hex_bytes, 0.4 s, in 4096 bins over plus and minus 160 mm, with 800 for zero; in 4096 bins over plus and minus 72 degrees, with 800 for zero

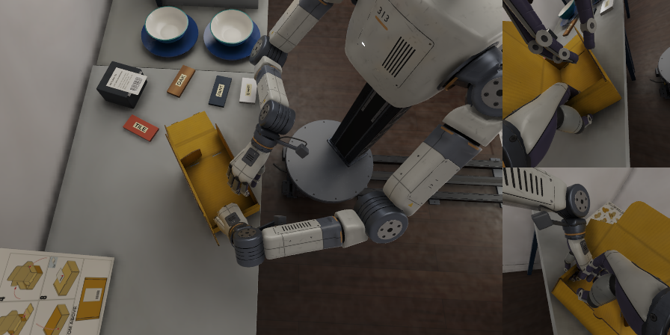R 4 830 224, -4 96 -29, -68 -24 -69, 19, tips 15 27 124, 21 59 125, 4 62 125, -12 64 121, -28 65 109. L -32 932 147, 2 100 -4, 51 -4 -86, 4, tips 15 -43 122, 21 -61 123, 4 -63 123, -13 -64 121, -27 -64 109. Base. Camera 1728, 1 95 33, 100 -1 0

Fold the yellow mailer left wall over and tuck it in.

9AD8A38EC8BF76869DDEF7FF7EB80F8007B48098007B48018007C38008007B4800800800800800800800FFF800800800800800800800800800800800800800800800800800800
